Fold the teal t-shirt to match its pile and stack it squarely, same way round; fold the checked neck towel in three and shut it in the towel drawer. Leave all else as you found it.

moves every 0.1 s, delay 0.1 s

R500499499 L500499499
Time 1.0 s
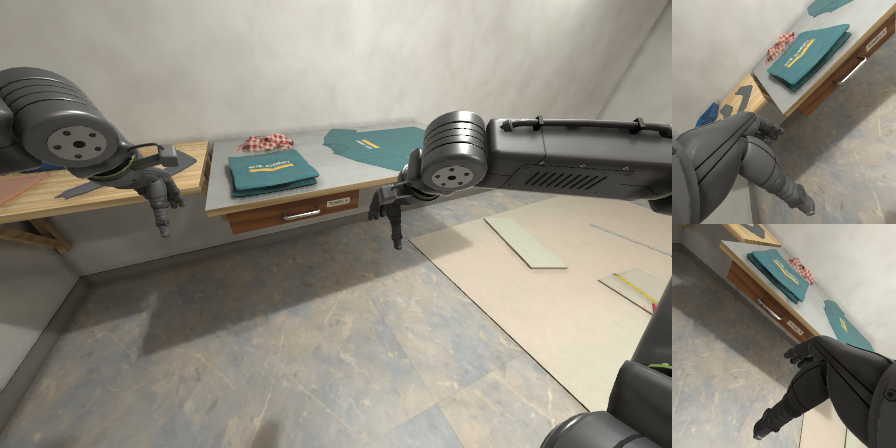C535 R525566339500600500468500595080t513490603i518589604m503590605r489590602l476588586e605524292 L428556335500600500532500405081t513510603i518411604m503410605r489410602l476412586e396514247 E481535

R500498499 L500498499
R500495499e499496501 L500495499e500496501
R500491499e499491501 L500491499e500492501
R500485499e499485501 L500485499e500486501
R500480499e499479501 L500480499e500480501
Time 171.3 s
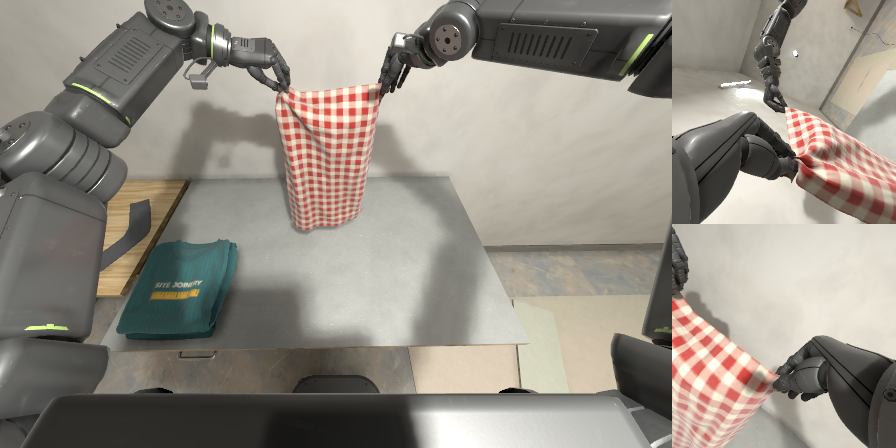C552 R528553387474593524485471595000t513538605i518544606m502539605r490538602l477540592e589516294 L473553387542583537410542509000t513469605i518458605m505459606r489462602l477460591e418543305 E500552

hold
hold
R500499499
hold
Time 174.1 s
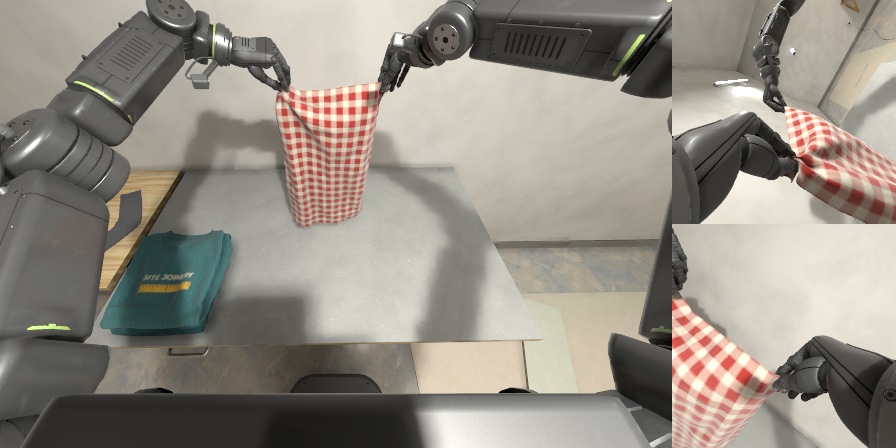C552 R528553389474593525485471594000t513538605i518544606m502539605r490538602l477540592e589517295 L473553388541582539409541509000t513469605i518458605m505459606r489462602l477460591e419543305 E500552

hold
hold
hold
hold
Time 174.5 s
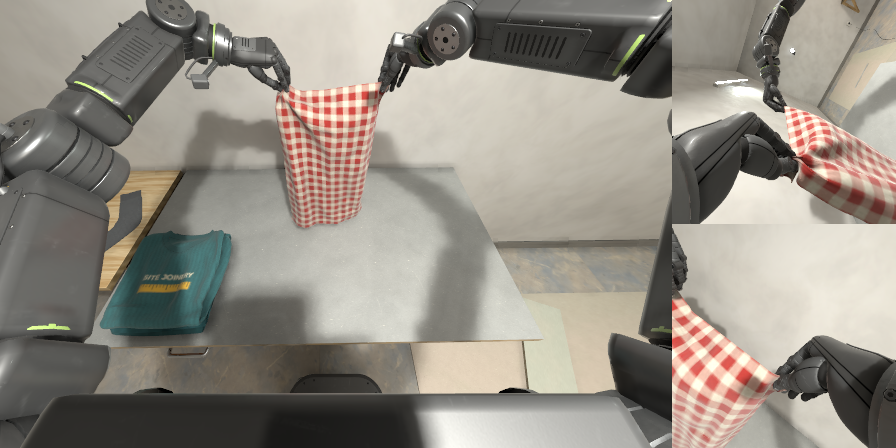C552 R528553389474593525485471595000t513538605i518544606m502539605r490538602l477540592e589517295 L473553388541582539409541509000t513469605i518458605m505459606r489462602l477460591e419543305 E500552

hold
hold
hold
hold
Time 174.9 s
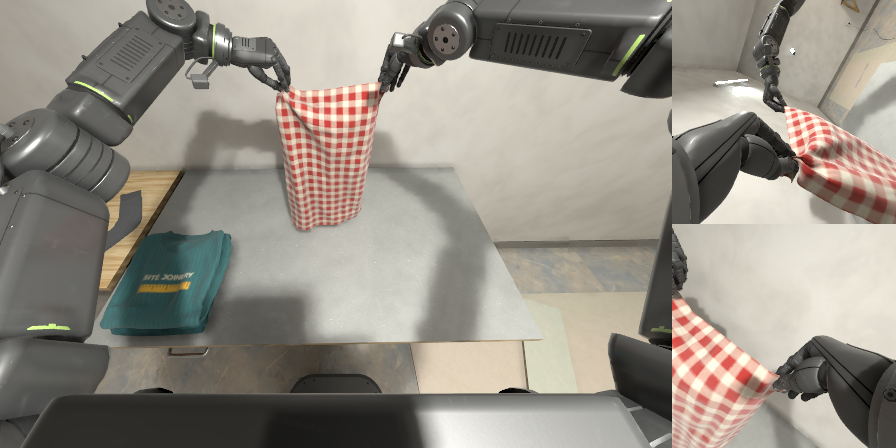C552 R528553389474593525485471594000t513538605i518544606m502539605r490538602l477540592e589517295 L473553388541582539409541509000t513469605i518458605m505459606r489462602l477460591e419543305 E500552

hold
hold
hold
hold
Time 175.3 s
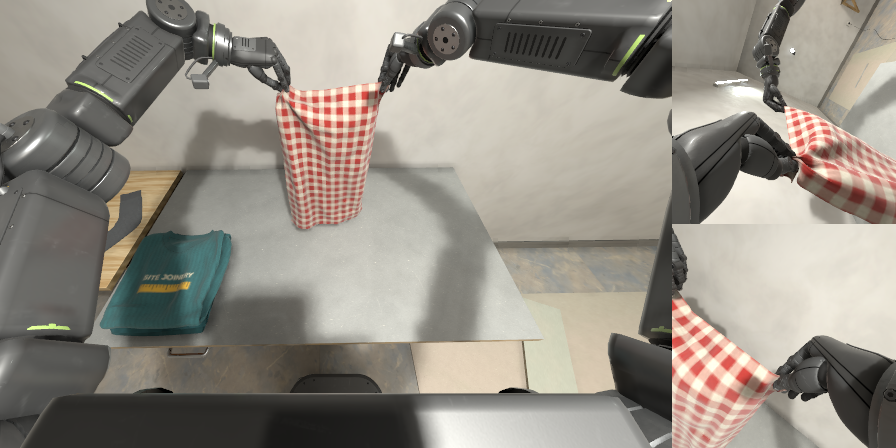C552 R528553389474593525485471595000t513538605i518544606m502539605r490538602l477540592e589517295 L473553388541582539409541509000t513469605i518458605m505459606r489462602l477460591e419543305 E500552

hold
hold
hold
hold
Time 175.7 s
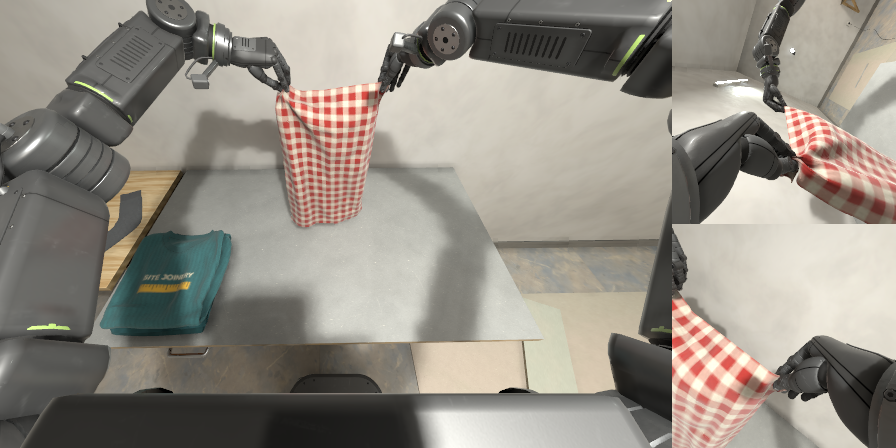C552 R528553389474593525485471594000t513538605i518544606m502539605r490538602l477540592e589517295 L473553388541582539409541509000t513469605i518458605m505459606r489462602l477460591e419543305 E500552

hold
hold
hold
hold
hold
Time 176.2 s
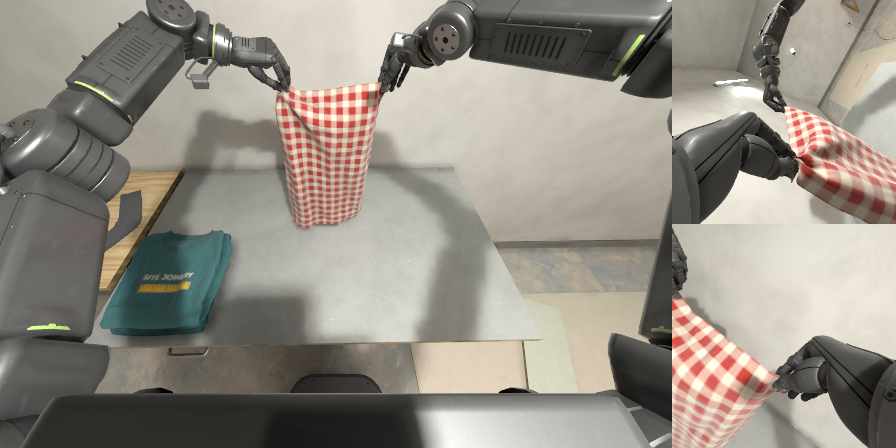C552 R528553389474593525485471594000t513538605i518544606m502539605r490538602l477540592e589517295 L473553388541582539409541509000t513469605i518458605m505459606r489462602l477460591e419543305 E500552

hold
hold
hold
hold
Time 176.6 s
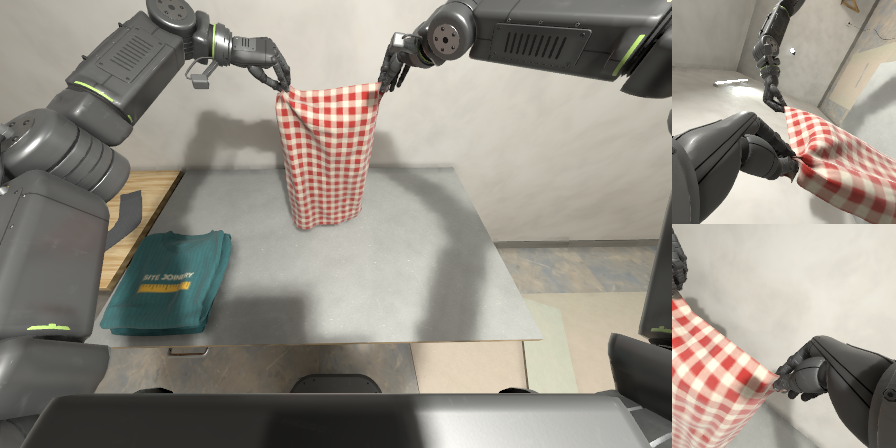C552 R528553389474593525485471595000t513538605i518544606m502539605r490538602l477540592e589517295 L473553388541582539409541509000t513469605i518458605m505459606r489462602l477460591e419543305 E500552

hold
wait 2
R500505495 L500505496
R501511492 L500511493499500499500
R501520487 L499520488
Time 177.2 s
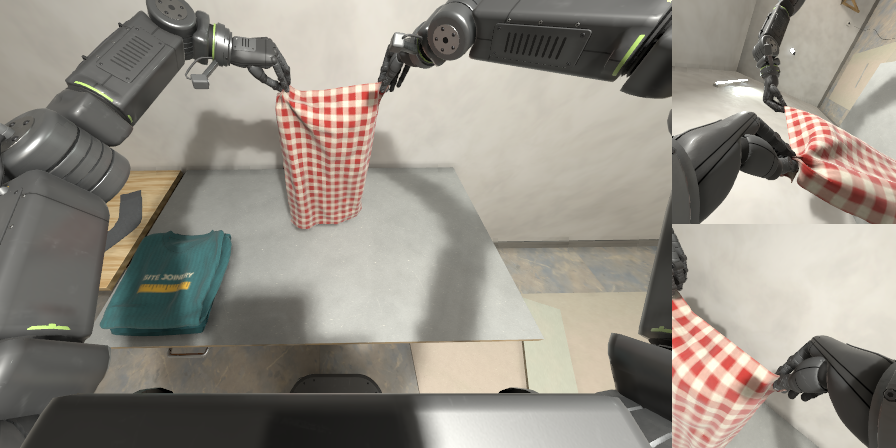C552 R528553389474593525485471595000t513538605i518544606m502539605r490538602l477540592e589517295 L473553388541582539409541509000t513469605i518458605m505459606r489462602l477460591e419543305 E500552

R502526483499500499500 L499526483498500499500
R502530479 L498530480
R501530476 L499530477498500500500
R501530474e516513497 L499529475498500500500e478515487
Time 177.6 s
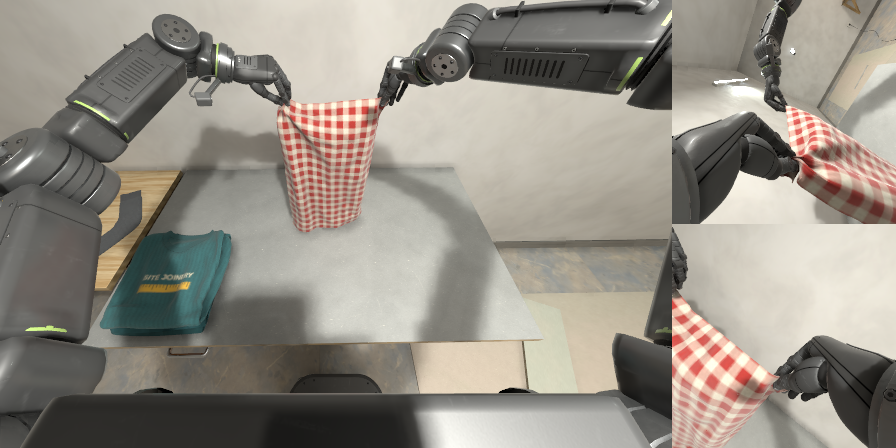C552 R529560385474594524485471595000t513538605i518544606m502539605r490538602l477540592e592518293 L473560384542583538410542508000t513469605i518458605m505459606r489462602l477460591e413548303 E500552

R501529473499499500500 L500528474497501500500e479514485
R502528472 L500527472e479512485
R502527471498499500500 L500527471498502500500
R501526470498499499500 L500526470498502500500
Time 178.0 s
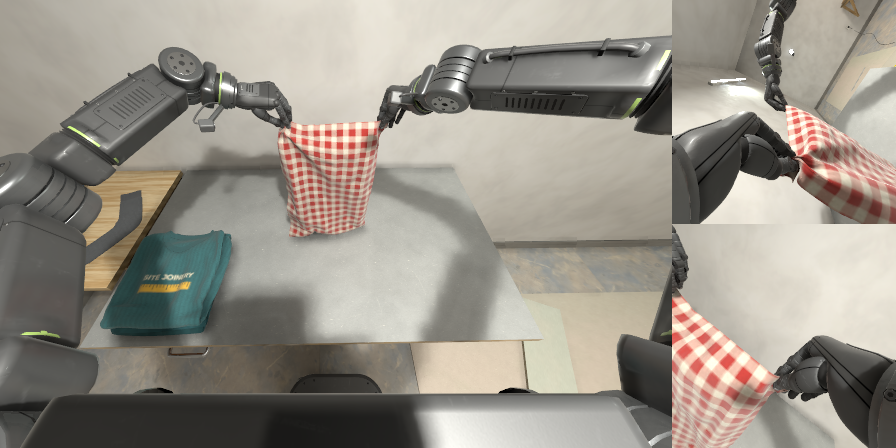C552 R529570377474594524485472595000t513538605i518544606m502539605r490538602l477540592e597521292 L472570377542583536410542508000t513469605i518458605m505459606r489462602l477460591e405553298 E500552

R500525469497499499500 L500526469497502500500
R500525468 L501525469497502501500
R500525468497498500500 L501525468497502501500
R501525468497498500500 L501525468497503501500
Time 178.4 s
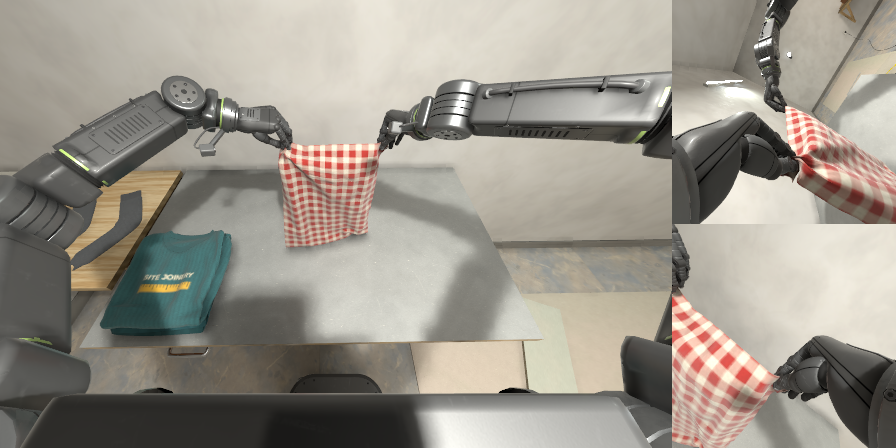C552 R529577369475594522484474595000t513538605i518544606m502539605r490538602l477540592e602525290 L472577369543584533410542508000t513469605i518458605m505459606r489462602l477460591e398557293 E500552

R501525468497498500500 L501524467
R500524467497498499500e510511495 L501524467497503500500e486507485
R500524467497498499500e509509495 L501524467497502501500
R500525467497498499500 L501525467497502501500
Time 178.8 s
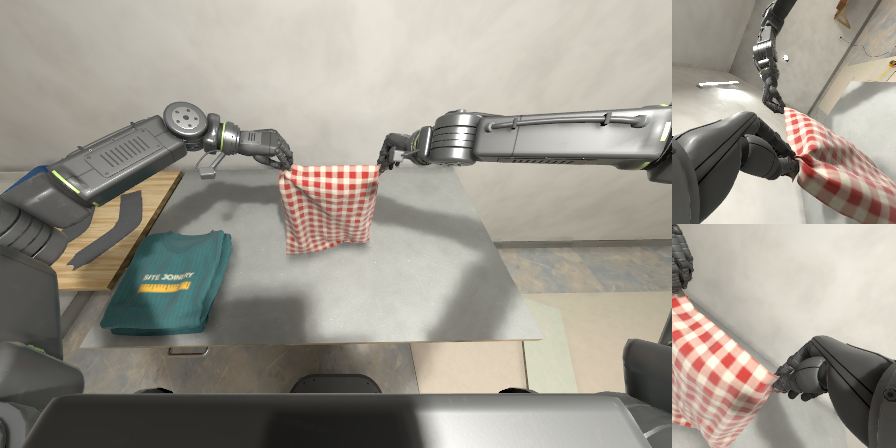C552 R530586358474595518482477596000t513538605i518544606m502539605r490538602l477540592e606529288 L473586358543585530410542509000t513469605i518458605m505459606r489462602l477460591e393560287 E500552

R501525468497498500500 L501525467497502501500
R501526468497498500500 L501525468497502501500
R501526469497498500500 L501526469496501501500
R501526470496498500500 L501526470496501501500
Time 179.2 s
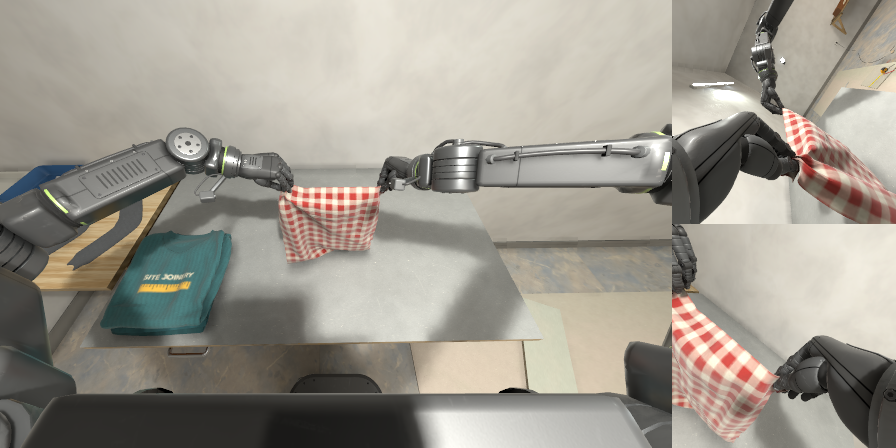C552 R530594349475596515480480596000t513538605i518544606m502539605r490538602l477540592e610533286 L473594348542587526409541510000t513469605i518458605m505459606r489462602l477460591e389562282 E500552

R501526470496498500500 L501526470496501501500
R500526470496497500500e504512498 L500526470496501501500
R500526470496497500500 L500526471496501501500
R500526471495497500500 L500527471496501501500
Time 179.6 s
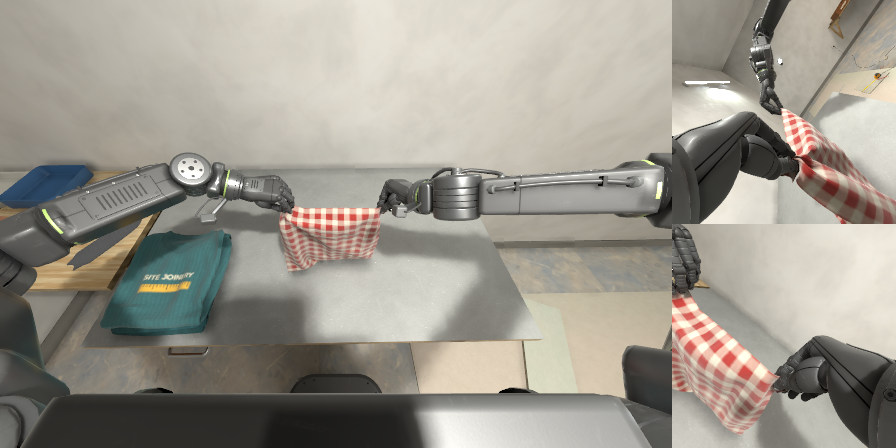C552 R530602339474596511478483596000t513538605i518544606m502539605r490538602l477540592e612539285 L473602339542588522409541509000t513469605i518458605m505459606r489462602l477460591e386564278 E500552

R501527471495498500500 L501526471495501501500
R501527471494497499500 L501526471495501502500
R501527471494497499500 L501526471495501502500
R500527471494497500500e506522496 L501527471495501502500e496502493
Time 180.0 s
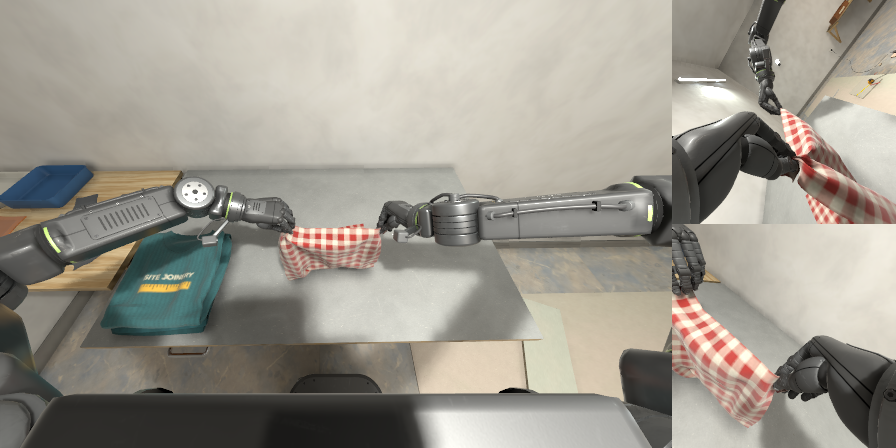C552 R530610332474596506476488596000t513538605i518544606m502539605r490538602l477540592e614543284 L473610331541589518409540508000t513469605i518458605m505459606r489462602l477460591e384567274 E500552

R500527471494497500500 L501527470494501502500e496502493
R500527471494497500500 L501526471494500502500
R501526471493497500500 L501526471494500502500
R501527471493497500500 L501527472494500502500
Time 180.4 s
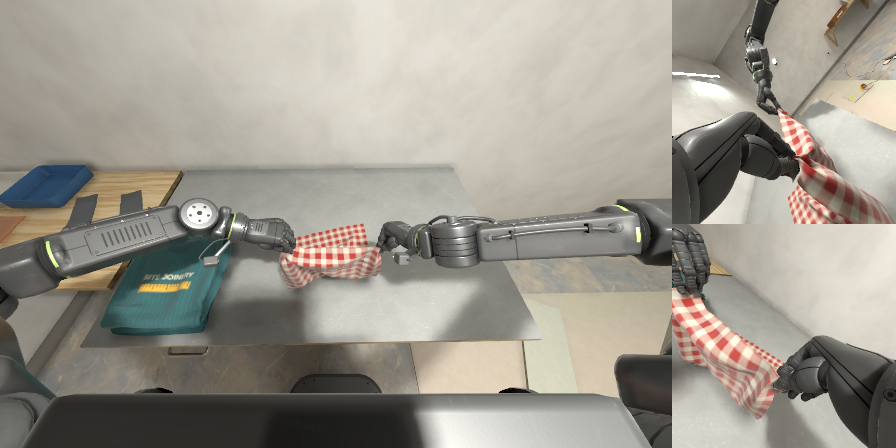C552 R530619322474597498472495596000t513538605i518544606m502540605r490538602l477540592e616549283 L473620321539591512408538506000t513469605i518458605m505459606r489462602l477460591e383567271 E500552

R501527471493497500500e504521494 L501527471494501503500
R500527471493496500500e504521494 L501527472494501503500
R500527472492496500500 L501526472494501503500
R501523476493497500500 L501523476494500502500
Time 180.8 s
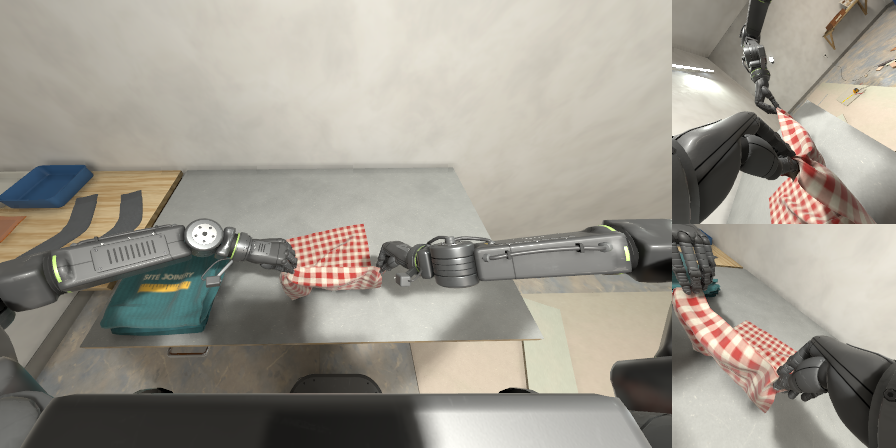C552 R530628313475596490469502595000t513539605i518544606m502540605r490538602l477540592e617555281 L474628312537593506407536504000t513469605i518458605m505459606r489462602l477460591e383570270 E500552

R501519481495498500500 L500518480495500502500
R500511487497499500500 L500511487
R500506493
hold
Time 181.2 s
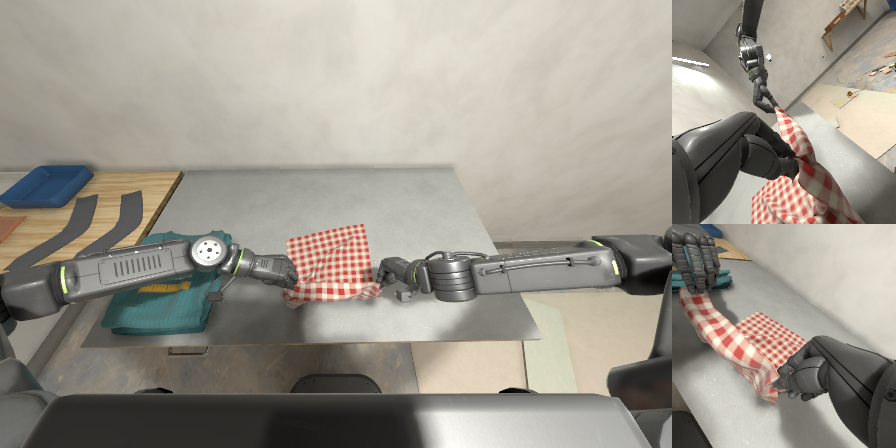C552 R530635306475595483467508594000t513539605i518544606m502540605r490538602l477540592e617560280 L474635306535594501406535502000t513469605i518458605m505459606r489462602l477460591e383572269 E500552

hold
L500500499
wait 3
L500500500
hold
hold
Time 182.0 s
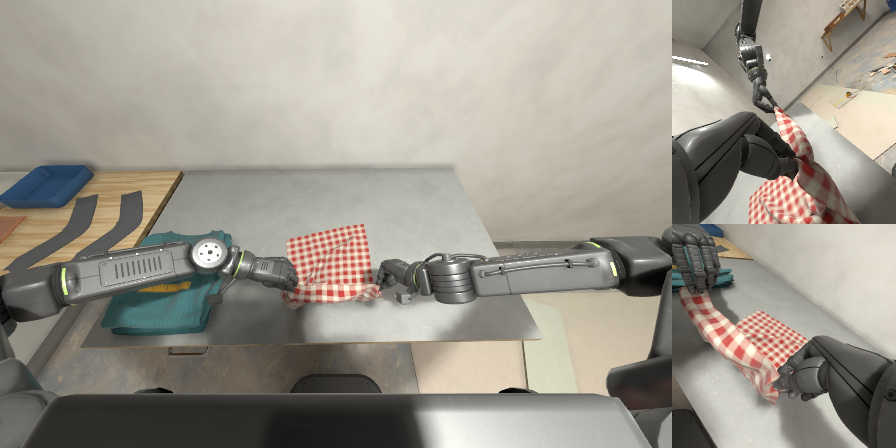C552 R530636306475595483466508594000t513539605i518544606m502540605r490538602l477540592e617560280 L474636305534594500406534502000t513469605i518458605m505459606r489462602l477460591e383572269 E500552

hold
hold
R500494499500499501500 L500494499
R500488499500498501500 L499488500
R501479499501497502500 L499479500
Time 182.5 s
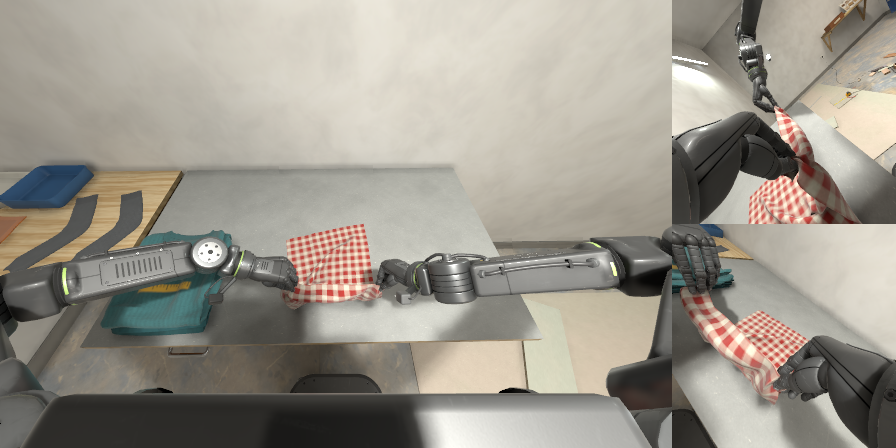C552 R530635306475595483466508594000t513539605i518544606m502540605r490538602l477540592e617560280 L474636305534594500406534502000t513469605i518458605m505459606r489462602l477460591e383572269 E500552

R501472500501497502500 L499473500
R501468500501496503500e509486487 L500468500
R500466501501496503500e509487487 L500466501
R501466501501496503500e509486487 L500465501
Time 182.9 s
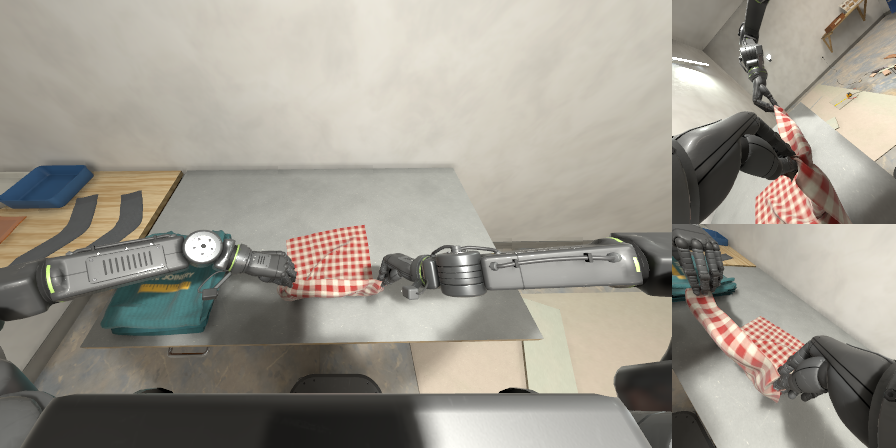C552 R530628306473595483463507593000t513539605i518544606m502540605r490538602l477540592e619556277 L473629306534594500406534502000t513469605i518458605m505459606r489462602l477460591e381569267 E500552

R500465502502496504500e508484487 L500465502e498492498
R500465502502496504500 L500465501e496485498
R500465502501496504500 L499465502
R500465502501497503500 L499465502
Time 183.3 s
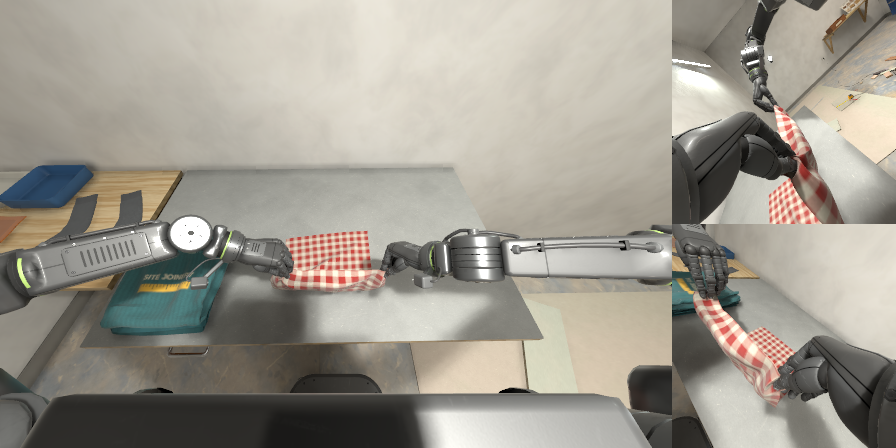C552 R530617307470594483459504591000t513539605i518544606m502540605r490538602l477540592e622551273 L473617307534594500406534502000t513469605i518458605m505459606r489462602l477460591e380564266 E500552

R501466503501497503500 L500466502
R501471503501498503500 L500470502
R500477502501498503500 L500476502
R500485500 L500485501
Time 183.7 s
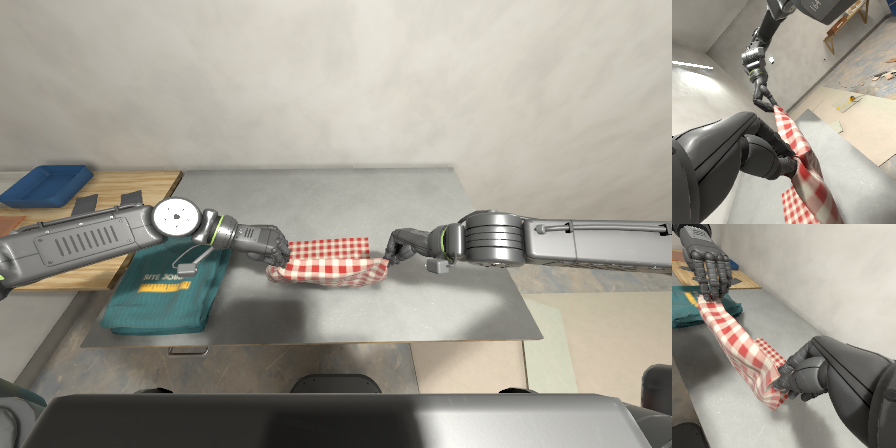C552 R531606308468593483456501590000t512539605i518544606m502539605r490538602l477540592e624546269 L473607308534594500406534502000t513469605i518458605m505459606r489462602l477460591e379560266 E500552

hold
hold
R500499499
hold
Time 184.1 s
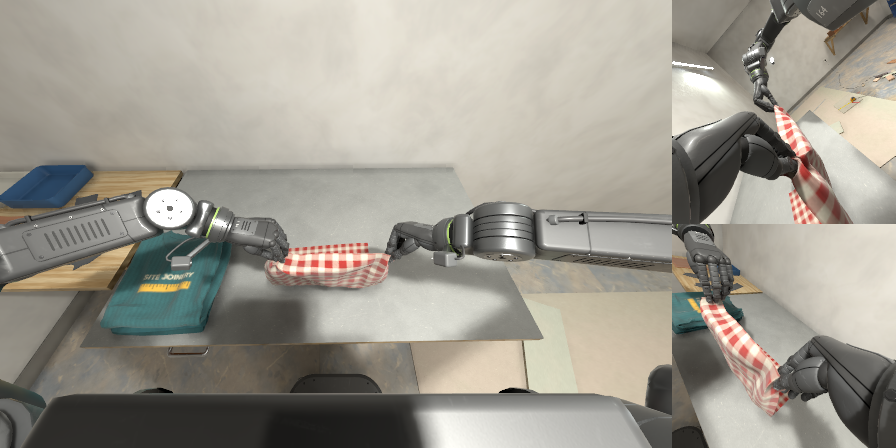C552 R531603308466593483455500589000t512539605i518544606m502539605r490538602l477540592e624545268 L473603308534594500406534502000t513469605i518458605m505459606r489462602l477460591e379559266 E500552

hold
hold
hold
hold
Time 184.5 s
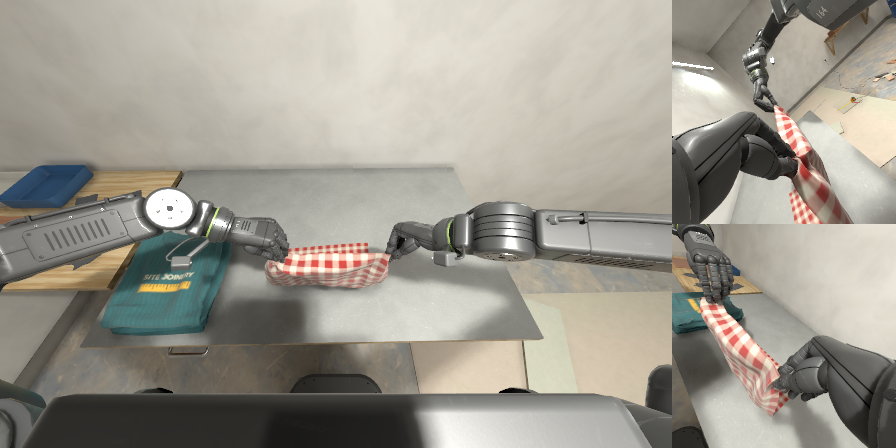C552 R531603308466593483455500589000t512539605i518544606m502539605r490538602l477540592e624545268 L473603308534594500406534502000t513469605i518458605m505459606r489462602l477460591e379559266 E500552

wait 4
R500503497499499500500 L500504497
R500508496497498500500 L500510495
R500515493496497501500 L500519493
R500520492494497501500 L501525491
R500524490494497501500 L501529490
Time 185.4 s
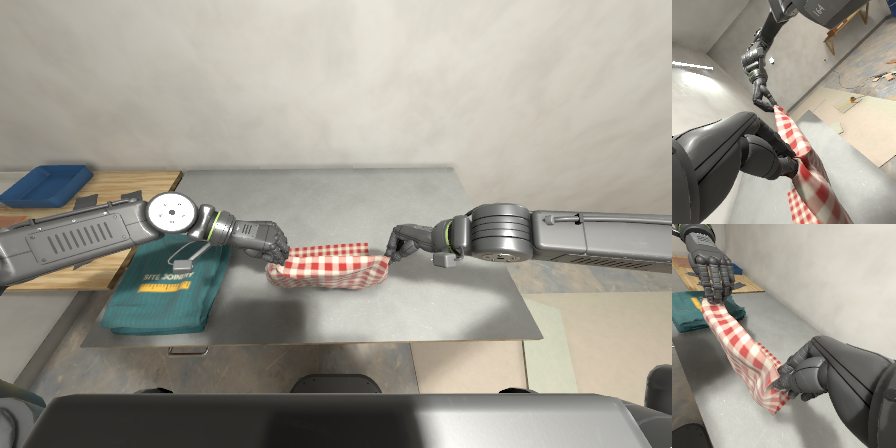C552 R530604308467592481454502589000t512539605i518544606m502539605r490538602l477540592e624546268 L473605308534594500406534502000t513469605i518458605m505459606r489462602l477460591e379560265 E500552

R500526489494497501500 L501531488
R500527488494497501500 L500532488
R500528488495497501500 L500532487
R500529487496497500500 L500532487e502508501
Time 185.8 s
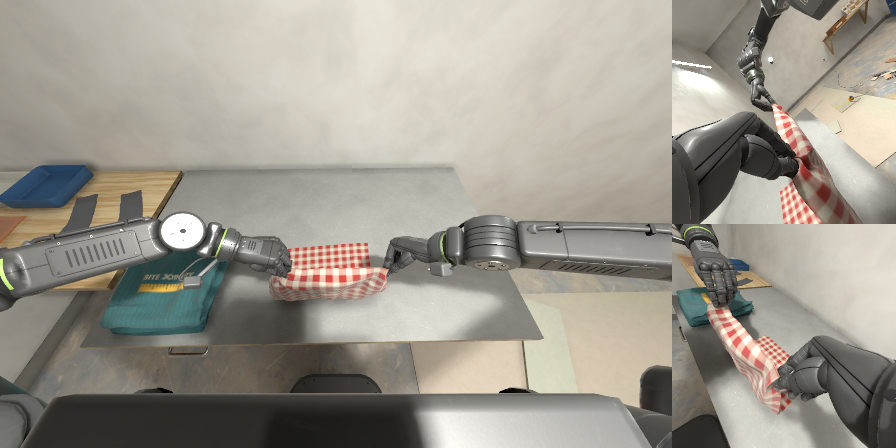C552 R530613304466590473451507587000t512539605i518544606m502539605r490538602l477540592e624548270 L473615304534594500406534502000t513469605i518458605m505459606r489462602l477460591e379563265 E500552

R500529487497497500500 L500531486
R501529486497497500500 L500531486499500501500
R501529486497498501500 L500531485
R500530485497498501500 L501531485498500501500
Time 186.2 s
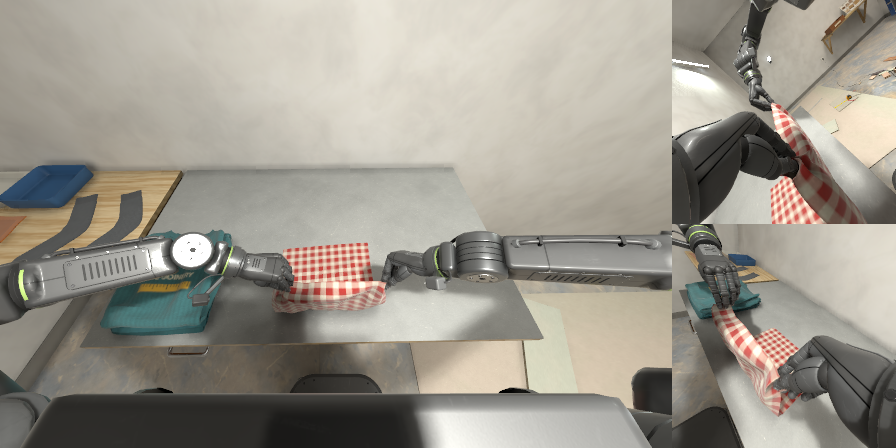C552 R530622301467589468448511585000t512539605i518544606m502540605r490538602l477540592e623552271 L473625300534594500406534502000t513469605i518458605m505459606r489462602l477460591e379566265 E500552

R500530484 L501530484498500502500
R500531484498498501500 L501530484498500502500
R501531483 L500529484497500502500
R500527485 L500525486
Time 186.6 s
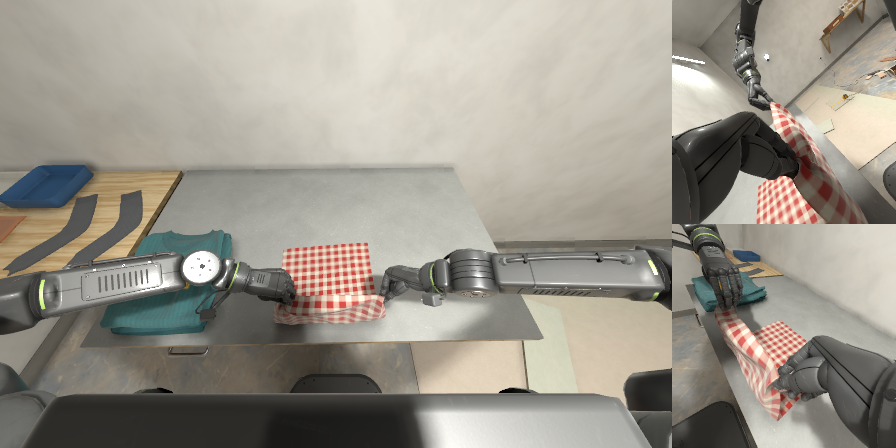C552 R531630297467588466447512584000t512539605i518544606m502540605r490538602l477540592e623558272 L473634297533594498406533502000t513469605i518458605m505459606r489462602l477460591e380570265 E500552

R501522488500499500500 L500520488498500502500
R500513492 L500513492
hold
L500502498
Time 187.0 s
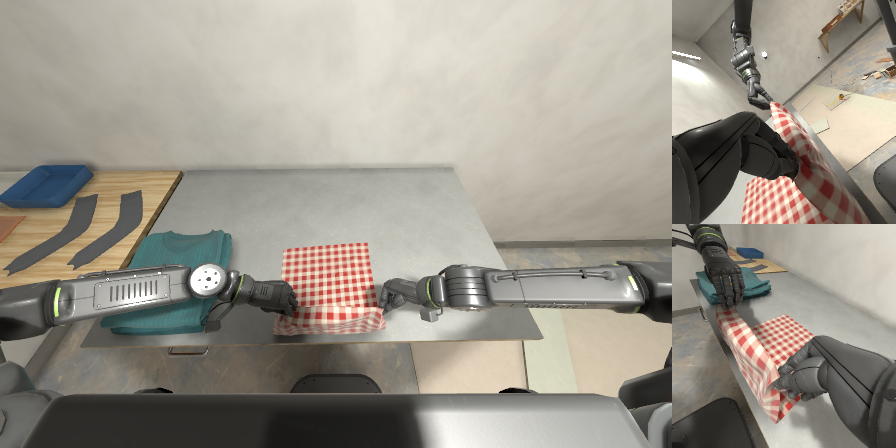C552 R531639292466587464446513583000t512539605i518544606m502540605r490538602l477540592e622563271 L473642292532595496405532501000t513469605i518458606m505459606r489462602l477460591e381573265 E500552

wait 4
R500500499
hold
R499500499
hold
hold
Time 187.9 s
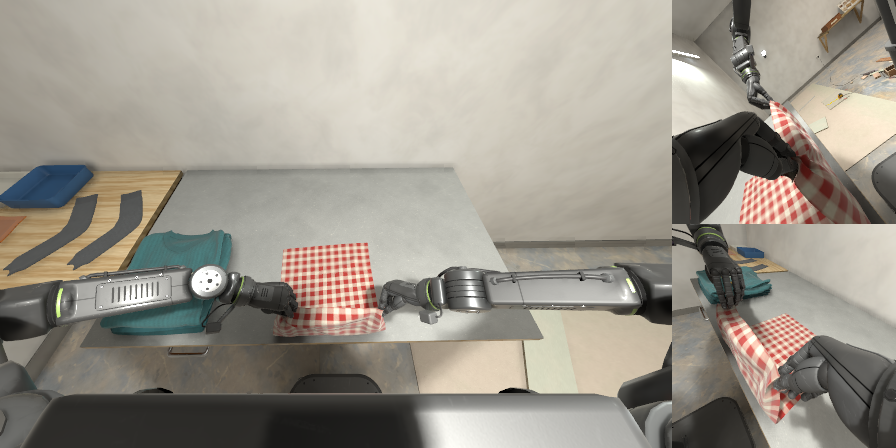C552 R531640292467587464445513583000t512539605i518544606m502540605r490538602l477540592e622563271 L473643292531595496405531501000t513469605i518458606m505459606r489462602l477460591e381573265 E500552

hold
R501502504499501499500 L500501502
R501504508497502498500 L501504506499500501500
R501508515496504497500 L502508510499499502500
R501511520495505496500 L503511514498498503500
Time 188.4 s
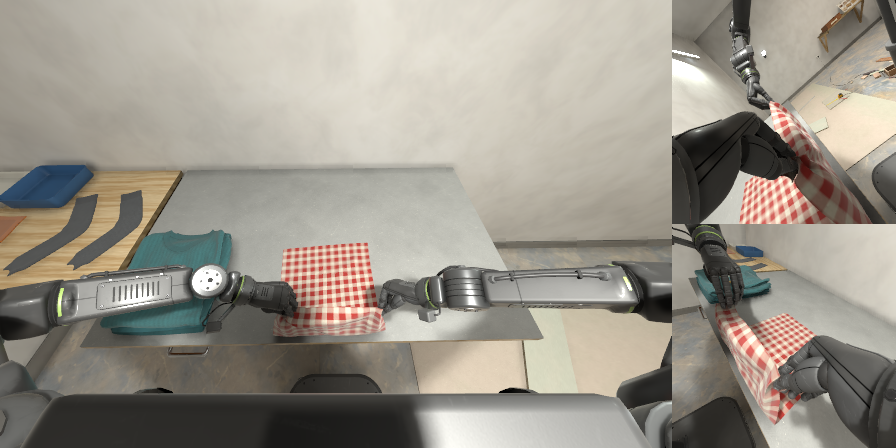C552 R531640293467587464446514583000t512539605i518544606m502540605r490538602l477540592e622563273 L473643293531595495405531501000t513469605i518458606m505459606r489462602l477460591e382573266 E500552

R502514524494506495500 L503513517499498504500e510504517
R502515524494506494500 L503514517499498504500e511504518
R502516523494506493500 L502515517499498504500
R502517522494506493500 L502516516499499504500
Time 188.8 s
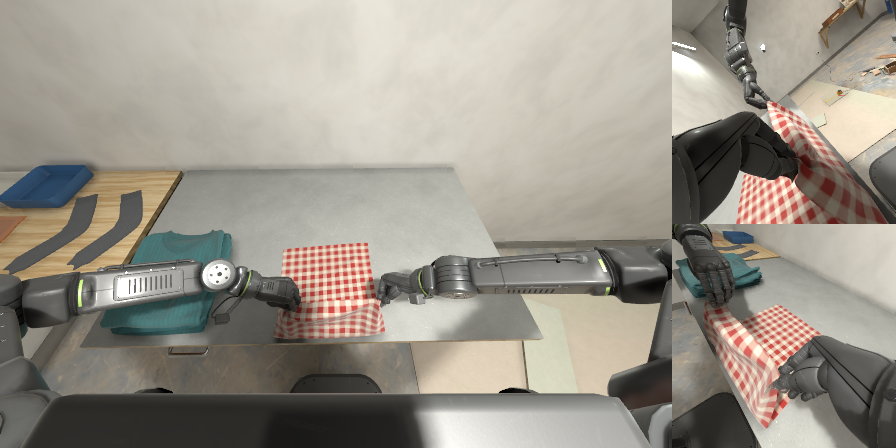C552 R531644300469586460452522585000t513539605i518544606m502539605r490538602l477540592e618563278 L474647298527596494404527498000t513469605i518458606m505459607r489462602l477460591e384575270 E500552

R501519522495506493500 L502516516499499504500
R501519521495505493500 L502517516500499504500
R501521520495505493500 L502518516500498504500
R501521519495505492500e482510517 L502520515500498504500
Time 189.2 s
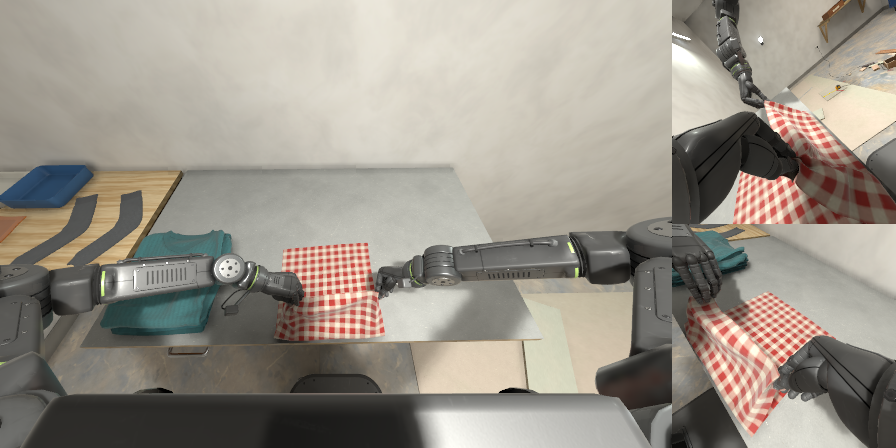C552 R532650307473586456459531586000t513539605i518544606m502539605r490538602l477540592e612564285 L475653303524597493403523497000t513469605i518458606m505459607r489462602l477460591e388577275 E500552

R501522519495505492500 L502521514500498504500
R501522518496504492500 L502521514500499504500
R501523517496504492500 L502521513500499504500
R501524517496504492500 L502522513500499504500
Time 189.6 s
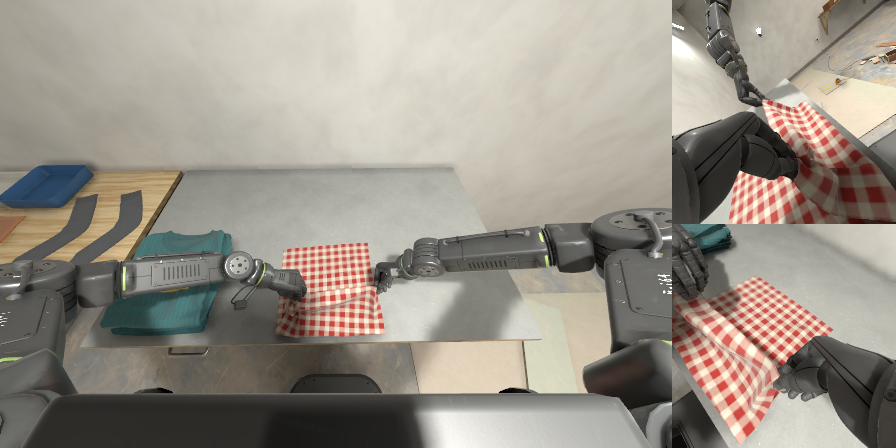C552 R532657313478585453466539586000t513539605i518544606m502539605r490538602l477540592e607567291 L475659308520598493402519495000t513469605i518458606m505459607r489462602l477460591e392580278 E500552

R500524516497504492500 L502522512500499504500
R500524516497504492500 L501522512501499505500e516509512
R500524515497504492500 L501522512501499505500e516508512
R500524515497504492500 L502523511501499505500e517509512
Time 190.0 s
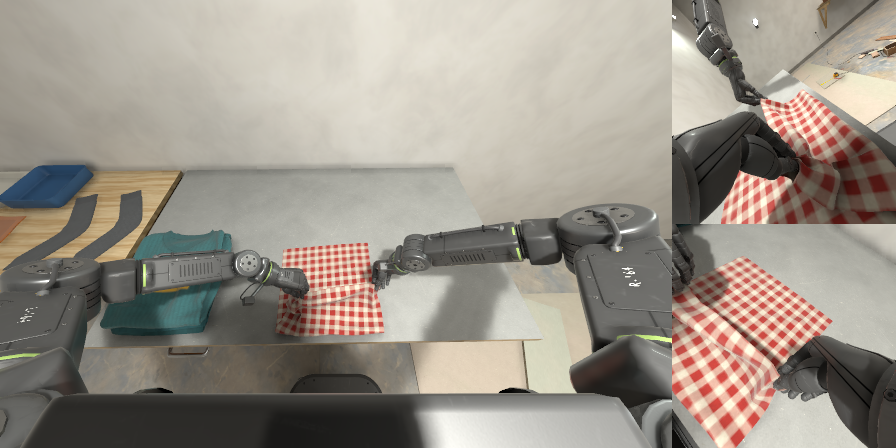C552 R533665318483585450473545585000t513539605i518544606m502539605r490538602l477540592e600570295 L476667312516599493401515494000t513469605i518458606m505459607r489462602l477460591e397584281 E500552

R501525514498504492500 L502523511501499505500e517511510
R501525513498504492500 L502523510501499505500e517511509
R500522510499503493500 L501520508e515510507
R500517507499502495500 L501516506501500503500e512508505
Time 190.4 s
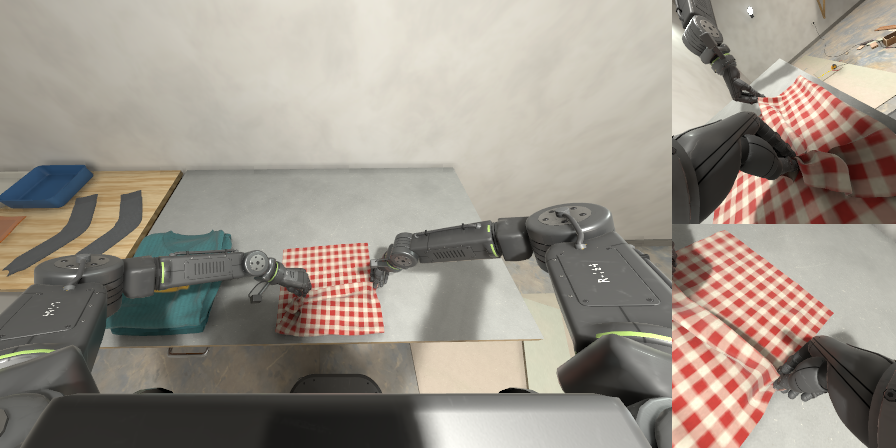C552 R533673323488584447481550584000t513539605i518544606m502539605r490538602l477540592e592574299 L476674316510599494401510493000t513469605i518458606m505459607r489462602l477460591e402587284 E500552

R500511504 L500510504501500502500
R500505502500501498500
L500501500501500501500
hold
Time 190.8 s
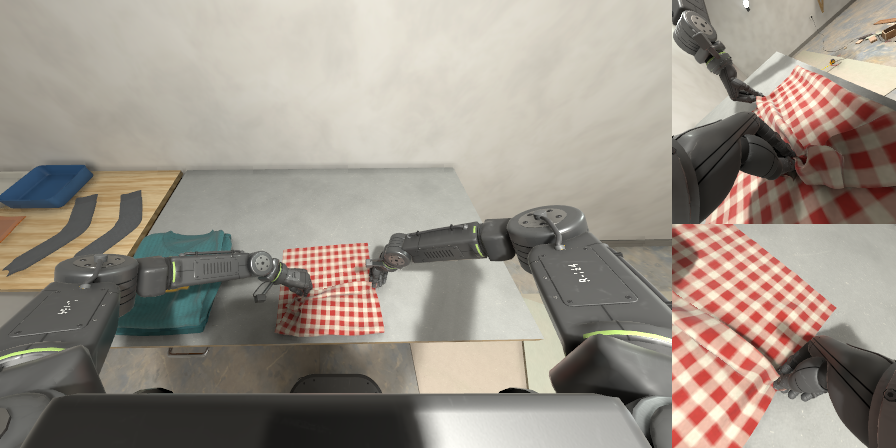C552 R533677325490584447485552584000t513539605i518544606m502539605r490538602l477540592e588577300 L476678318508600494401507493000t513469605i518458606m505459607r489462602l477460591e405589286 E500552

hold
hold
Rt505534481i497479490 L499500500t504465481i498520490m500511493r500499500l500500501
R500498499t503521490i498487494m501499498r499507501l498505501 L498501501t502478490i499508496m499500497r499492501l497493502
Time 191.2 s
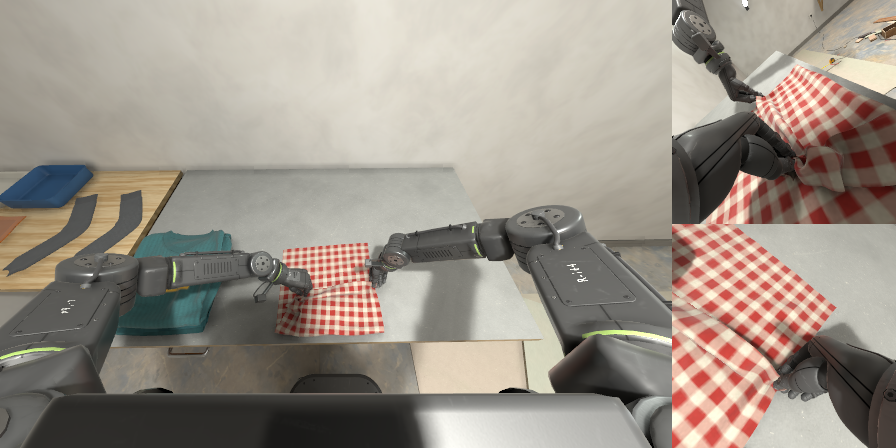C552 R533678325491584447485552584000t513539605i518545606m502539605r490538602l477540592e588577300 L476678318507600495400507493000t513469605i518458606m504459607r489462602l477460591e405589286 E500552

Rt500495499i500507500m501515501r498519502l497517502 L497502502500500501500t500507500i500485502m499478502r499474502l496478503
R501497499t500476500i500520500m500524501r498527500l499527500 L496501502t500528500i500469500m500468499r500467501l501471500
Rt500471500i500520499m501526500r501520500l501520499 L496501502500500502500t500534500i500468499r500475499l502476498
R500497499t500475499i499517498m501515499r502509498l502513498 L495500502t500524499i500479498m501487498r502488498l502485497
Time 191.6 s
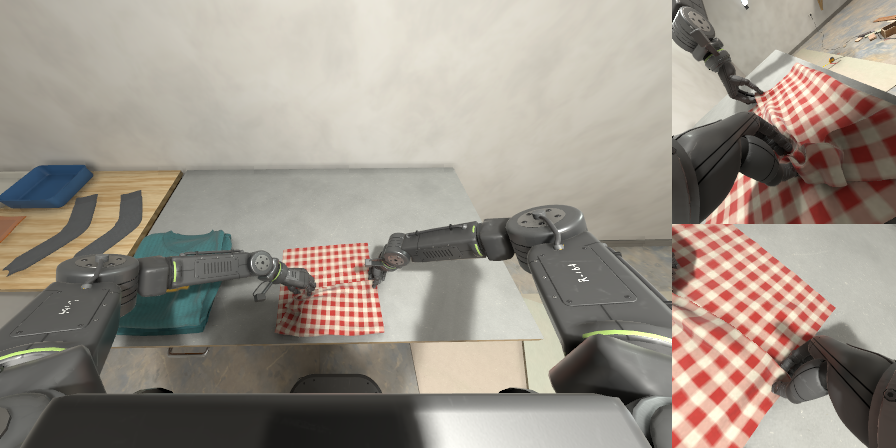C552 R533677325491584447485552584017t513527605i518557607m502557606r488560604l475561594e588577300 L475679318507600495400506493035t513483606i518436607m503434607r488434604l474435594e405589286 E500552

R500497499t500489499i499508499m501508499r501507499l502506499 L495500503t500509499i500493499m500493499r501492498l502491498
Ri500503500m501505500 L496500503500500501500r501495499l502494498
R501497500501500500500m501504500r500503500 L496500503500500501500
R501496500503500500500 L496500502m500499500
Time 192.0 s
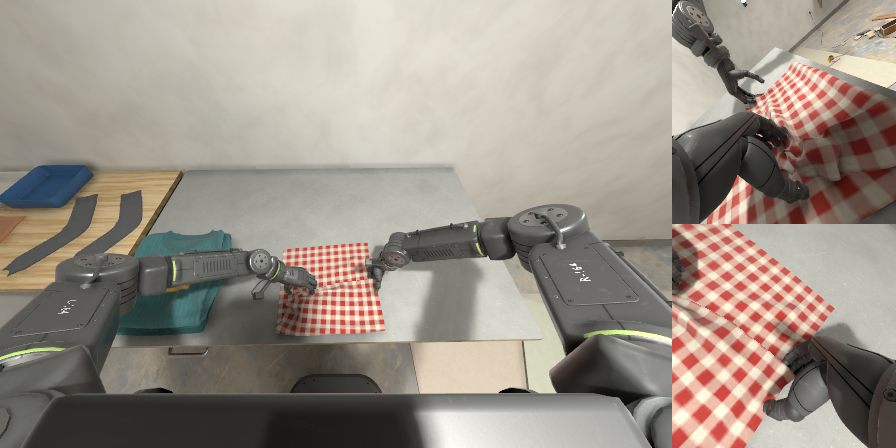C552 R533676325491584447485552584045t513510604i518568605m504568605r489568602l477570592e588576300 L473679320505600495400505493062t513499605i518424606m503424605r490423602l477423591e405589286 E500552

R501494501504500500500m500502500 L496499502500500501500
R501493502505500500500m499499501 L496499501500500502500
R501492503505500500500 L496499500
R501491504505500500500m500498500 L496499500
